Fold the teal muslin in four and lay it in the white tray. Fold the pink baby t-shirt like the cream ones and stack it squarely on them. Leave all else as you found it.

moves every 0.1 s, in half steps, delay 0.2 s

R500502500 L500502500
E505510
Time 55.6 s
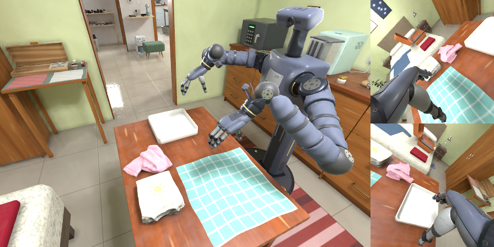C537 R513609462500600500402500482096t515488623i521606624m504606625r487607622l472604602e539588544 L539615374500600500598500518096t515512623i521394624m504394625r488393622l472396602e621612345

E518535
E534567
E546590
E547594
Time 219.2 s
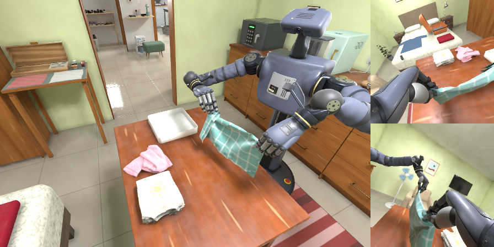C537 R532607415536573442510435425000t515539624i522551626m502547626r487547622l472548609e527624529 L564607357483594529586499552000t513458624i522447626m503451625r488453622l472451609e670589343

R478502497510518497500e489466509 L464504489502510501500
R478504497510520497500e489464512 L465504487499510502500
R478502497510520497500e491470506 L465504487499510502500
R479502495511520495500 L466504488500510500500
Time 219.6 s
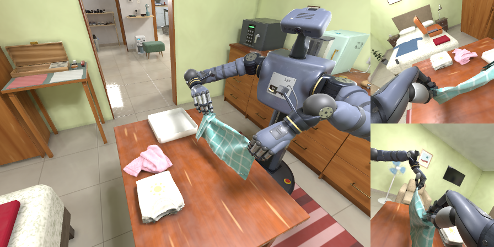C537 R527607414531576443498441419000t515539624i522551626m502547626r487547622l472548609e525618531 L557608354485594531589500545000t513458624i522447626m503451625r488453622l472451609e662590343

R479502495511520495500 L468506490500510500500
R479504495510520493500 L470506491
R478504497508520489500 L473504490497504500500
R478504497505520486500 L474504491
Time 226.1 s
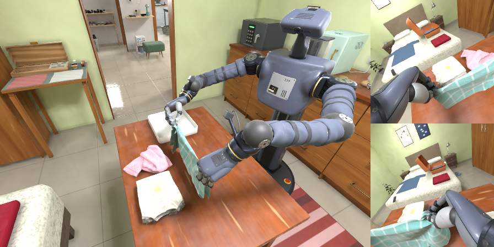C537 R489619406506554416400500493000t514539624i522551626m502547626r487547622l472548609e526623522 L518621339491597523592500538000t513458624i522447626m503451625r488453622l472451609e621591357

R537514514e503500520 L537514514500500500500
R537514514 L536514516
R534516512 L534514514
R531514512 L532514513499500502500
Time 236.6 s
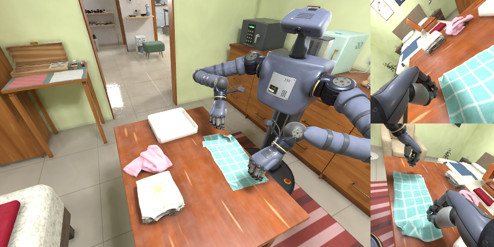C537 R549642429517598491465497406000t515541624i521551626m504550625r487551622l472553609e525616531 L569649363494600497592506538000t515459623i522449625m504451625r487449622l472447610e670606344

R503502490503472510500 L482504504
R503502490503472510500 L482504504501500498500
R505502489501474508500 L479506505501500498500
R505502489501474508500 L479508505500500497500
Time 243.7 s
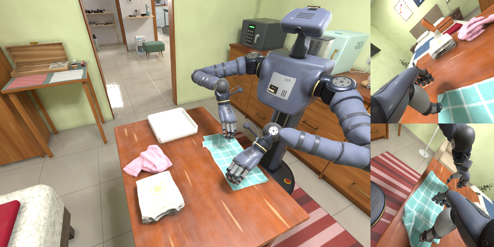C537 R555644426496600509532509406090t515494624i521599625m504599626r487600622l473596606e522612518 L553652363482598487582522553060t515491624i521416625m504416625r487415621l472414609e655613347

R504506505 L497502498497494505500
R505506503502498501500 L497502498495494507500
R505506503502498501500 L498502499495494507500
hold
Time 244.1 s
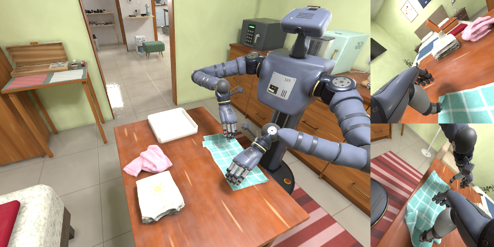C537 R555645427495599511534512407090t515494624i521599625m504599626r487600622l473596606e522612518 L552652362479596483578527556060t515491624i521416625m504416625r487415621l472414609e654615347

hold
R500502500
R503504502503498500500 L498502499499498502500
R505506503 L498502499498496506500
R505508503502496501500 L498504499497494508500
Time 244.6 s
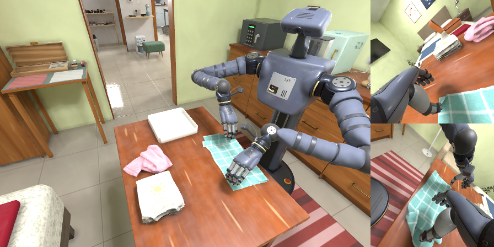C537 R556645428495599511535512407090t515494624i521599625m504599626r487600622l473596606e522612517 L552652362477596482577529557060t515491624i521416625m504416625r487415621l472414609e654615348

R505508503502496501500 L500504497497494505500
R505508503 L498504499498496503500
R505508503503500500500 L498504499498496503500
R505510503 L498506499
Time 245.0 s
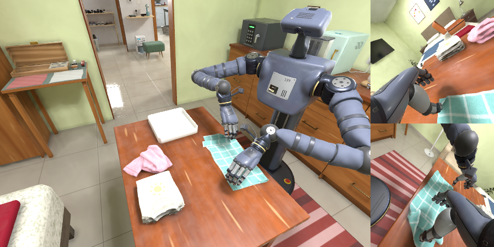C537 R557646428494599513537514408090t515494624i521599625m504599626r487600622l473596606e522612517 L551652361474594479573533559060t515491624i521416625m504416625r487415621l472414609e654617348

R507512505 L498508496
R507516505 L498510496
R508516503 L498512499e501492496
R508518503 L498514499
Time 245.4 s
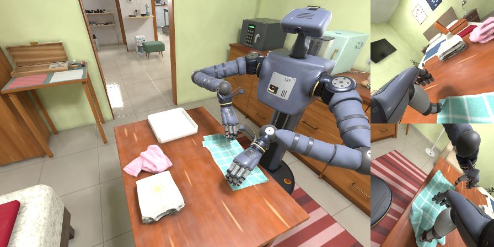C537 R558648429495599514537515408090t515494624i521599625m504599626r487600622l473596606e522613517 L551653361474594478572535560060t515491624i521416625m504416625r487415621l472414609e654618348

R508518503 L498516496
R505518503 L500518497
R505520503 L498516499
R505520503 L498516499
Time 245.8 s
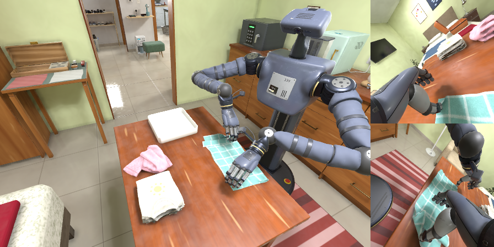C537 R560652430495599514537515408090t515494624i521599625m504599626r487600622l473596606e523615518 L550656360474594478572535560060t515491624i521416625m504416625r487415621l472414609e653618348

R505520503 L498516499
R503520502 L500514497
R503520502 L500512497
R503518502 L500512497
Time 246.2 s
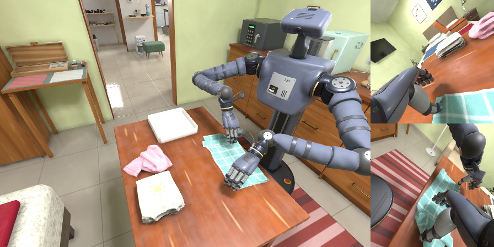C537 R560656431495599514537515408090t515494624i521599625m504599626r487600622l473596606e523617519 L550659360474594478572535560060t515491624i521416625m504416625r487415621l472414609e653619349

R503518502 L498510499
R500518503 L498508499
R500518503 L500506497
R500516503 L500506497
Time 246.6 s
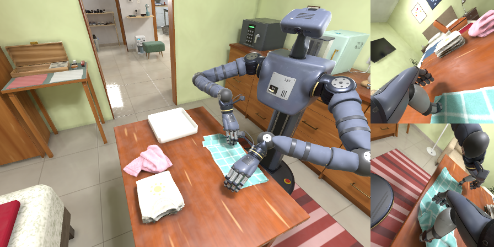C537 R561659431494599514537515408090t515494624i521599625m504599626r487600622l473596606e524618519 L550661359474594478572535560060t515491624i521416625m504416625r487415621l472414609e653620349

R502514501 L500506497
R502510501
R502508501 L500504500
hold
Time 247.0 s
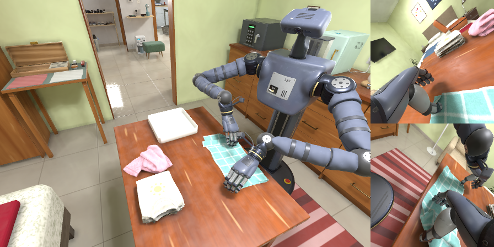C537 R561662432494599514537515408090t515494624i521599625m504599626r487600622l473596606e524620520 L550662359474594478572535560060t515491624i521416625m504416625r487415621l472414609e654620349

hold
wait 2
R500504500
hold
R500504500
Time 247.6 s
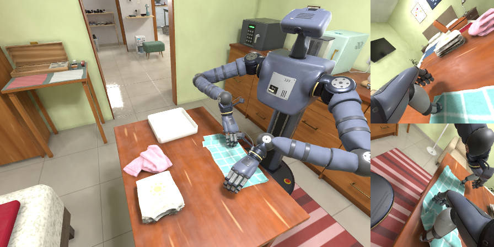C537 R561663432494599514537515408090t515494624i521599625m504599626r487600622l473596606e524620520 L550662359474594478572535560060t515491624i521416625m504416625r487415621l472414609e654620349

R500504500
hold
R500506500
hold
hold
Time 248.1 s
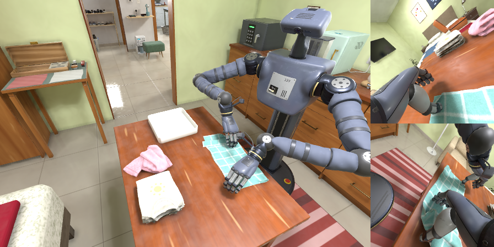C537 R561663432494599514537515408090t515494624i521599625m504599626r487600622l473596606e525620520 L550662359474594478572535560060t515491624i521416625m504416625r487415621l472414609e654620349

R499504502
hold
Rm501500499
hold
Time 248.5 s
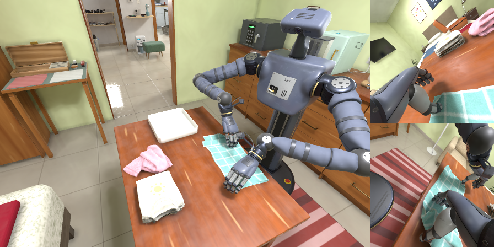C537 R561663432495599514537515408090t515494624i521599625m504600625r487600622l473596606e525620521 L550662359474594478572535560060t515491624i521416625m504416625r487415621l472414609e654620349

R500504500 L498502499
R500504500 L497502498
R502506501 L496502495
Rm500499501 L495502494
L494502491
L493502490
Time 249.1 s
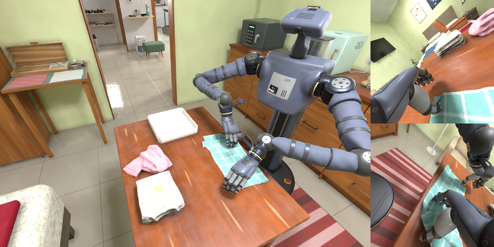C537 R561664432495599513537514408090t515494624i521599625m504599624r487600622l473597606e525620521 L549662358474594478572535560060t515491624i521416625m504416625r487415621l472414609e653620349

Rm500500501 L494502488
L492502487
L491502489
R499508502 L491502489
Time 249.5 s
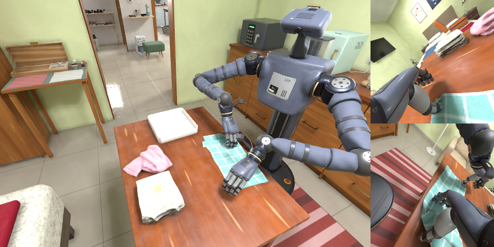C537 R561663432495599513537514408090t515494624i521599625m504599625r487600622l473597606e525620521 L548662356474594478572535560060t515491625i521416625m504416625r487415621l472414609e653620349

L493502490
R499506502 L494502488
L493502490501502498500
L493502490
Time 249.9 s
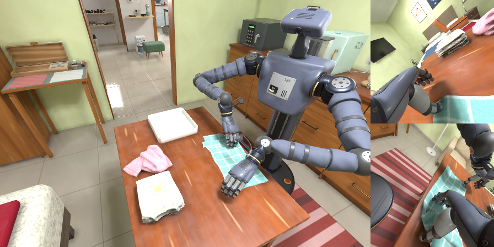C537 R561663432495599513537514408090t515494624i521599625m504599625r487600622l473597606e525621521 L546662354474594478572535560060t515491625i521416625m504416625r487415621l472414609e652620349

L495502494
L496504495
R500506500
hold
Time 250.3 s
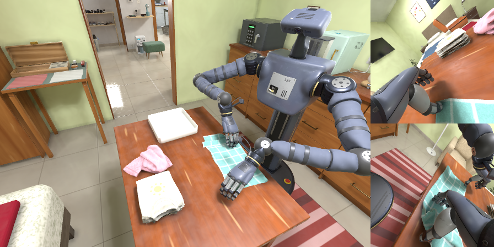C537 R561663432495599513537514408090t515494624i521599625m504599625r487600622l473597606e525621521 L545662352474594478573534560060t515491625i521416625m504416625r487415621l472414609e652619349

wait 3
Rm500501500 L498504499
L498506499
hold
hold
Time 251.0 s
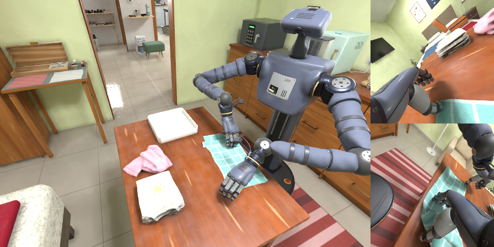C537 R561663432495599513537514408090t515494624i521599625m504599625r487600622l473597606e525621521 L544662351474594478573534560060t515491625i521416625m504416625r487415621l472414609e652619349

Lt501499500
L498506499
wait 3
R498500503502498501500
R495494507503498502500
hold
Lt501500500
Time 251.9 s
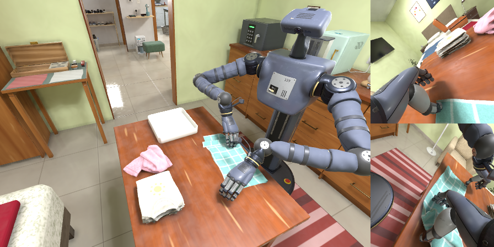C537 R561663432494599513538515409090t515494624i521599625m504600625r487600622l473597606e525620521 L544662351474594478573534560060t515490624i521416625m504416625r487415621l472414609e651620349

hold
R500502500m500499500
L500506500
R499502504 Lt500501500
R497502508
R496502512
